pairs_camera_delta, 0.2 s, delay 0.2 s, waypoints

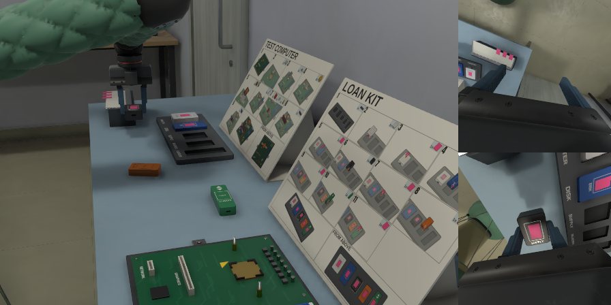R -267 -122 1342, 0 93 36, 98 -7 18, 47. L -530 -510 1608, 0 93 36, -41 -33 85, 110. Camera 466, 0 -93 -36

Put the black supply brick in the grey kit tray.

R: position x=+38 y=-6 z=-3 rotation rx=-0.1 ry=+18.6 rz=+7.3 grip=-10 | L: position x=+0 y=+0 z=+0 rotation rx=+0.1 ry=+0.0 rz=+0.0
